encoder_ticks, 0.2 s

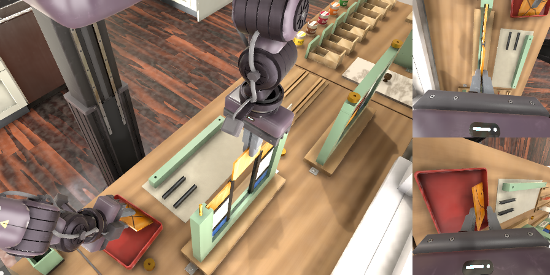R joints 55 60 -125 95 -13 12 -71, 258 -205 55, -8 57 -82, -11 81 58, 24. L joints 100 10 -116 95 -65 8 84, 445 9 288, 0 0 -100, -100 0 0, 3. Torso joints 946. Base. Camera 615 -325 766, -41 48 -77, 76 65 0
2678,2731,626,3134,1899,2181,1237,24,3185,2167,726,3124,1308,2136,2999,3,946,0,0,2048

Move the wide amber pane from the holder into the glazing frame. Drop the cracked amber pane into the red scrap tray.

2672,2739,623,3121,1904,2198,1225,24,3160,2159,713,3104,1323,2119,2989,0,946,0,0,2048
